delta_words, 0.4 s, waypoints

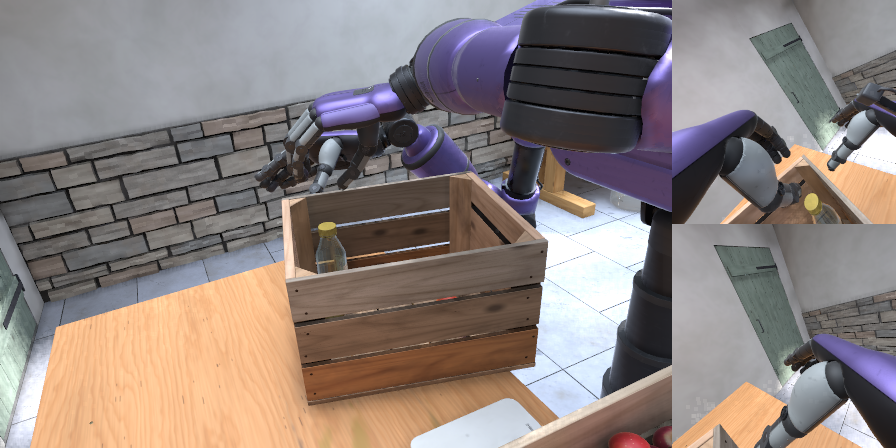R -178 466 1156, -66 51 -55, -69 -12 71, 168, tips 26 -19 216, 37 182 218, 7 183 219, -22 184 213, -49 181 180. L -63 365 977, -39 91 12, 91 40 -10, 62, tips 27 -38 218, 37 -126 220, 7 -126 219, -22 -127 213, -48 -131 191. Camera 727, -5 45 89, 99 11 0

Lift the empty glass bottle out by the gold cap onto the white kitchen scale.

R right 0 tipaway 0t500500500i500500500m500500500r500500500 L left 2 down 135 open 1t500500500i500500500m500500500l500500500
